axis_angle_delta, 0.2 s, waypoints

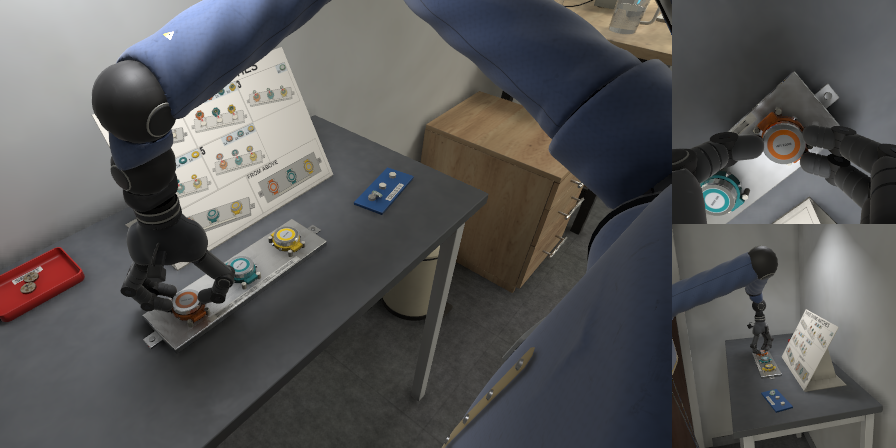R 628 78 917, 0 0 -100, 71 70 0, 37, tips 0 -32 159, 15 27 160, -15 28 160. Base. Camera 109 281 1511, 51 -56 -65, -74 -68 0

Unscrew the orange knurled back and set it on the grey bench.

position: 0.0 0.1 0.0; rotation: -0.01 -0.01 1.00 25.0; gripper: 2.2; thumb: 0.0 1.0 -0.4; index: 0.0 -0.7 -0.3; middle: 0.0 -0.7 -0.3
base: 0.0 0.0 0.0
